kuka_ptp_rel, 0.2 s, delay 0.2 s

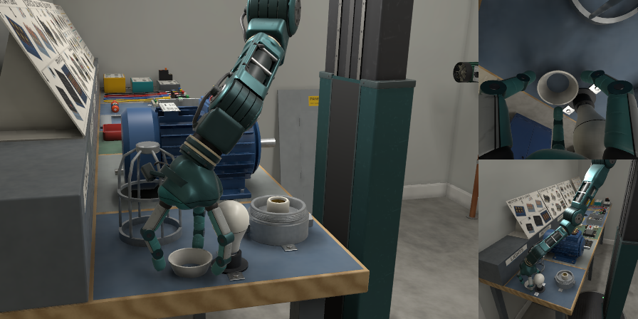R joints -48 30 36 -43 -45 -105, 431 314 25, 0 0 -100, -100 1 0, 84, tips 0 -50 152, 43 25 152, -44 25 152. Torso joints 842. Base. Camera 669 1008 387, -40 -88 -27, -91 41 2

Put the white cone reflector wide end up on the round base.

PTP_REL {A1 0.12, A2 -0.14, A3 0.23, A4 0.24, A5 0.33, A6 -0.67}
GRIP(80.9)
SET_thumb({thumb_x 0.0, thumb_y 3.2, thumb_z 0.0})
SET_index({index_x -2.3, index_y -1.0, index_z 0.0})
SET_middle({middle_x 2.4, middle_y -1.0, middle_z 0.0})
